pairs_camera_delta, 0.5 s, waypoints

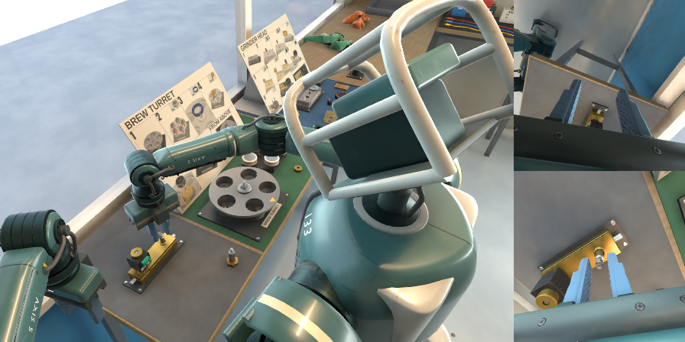R -237 151 869, 0 75 66, 74 -44 51, 23. L -300 241 611, -1 75 66, -96 -20 21, 48. Base. Camera 761, 0 -75 -66

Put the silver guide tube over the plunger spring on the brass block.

R: position x=+22 y=-73 z=-29 rotation rx=-0.4 ry=+6.0 rz=+5.4 grip=+2 | L: position x=+71 y=-28 z=+65 rotation rx=+0.2 ry=-19.6 rz=-17.0 | base forward=+0 left=+0 turn_left=+0.0
